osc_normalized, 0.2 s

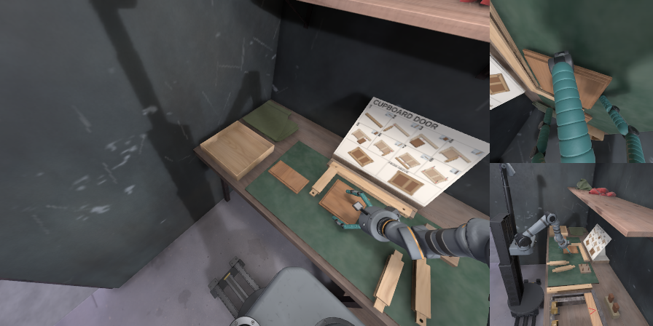R 519 134 862, 42 49 -77, -50 -58 -64, 128. Base. Camera -8 221 1589, 43 43 -80, 71 -71 0

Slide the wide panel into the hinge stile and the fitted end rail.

[0.082, 0.047, -0.004, 0.000, 0.000, 0.000, -1.00, 0.000, 0.000, 0.000]
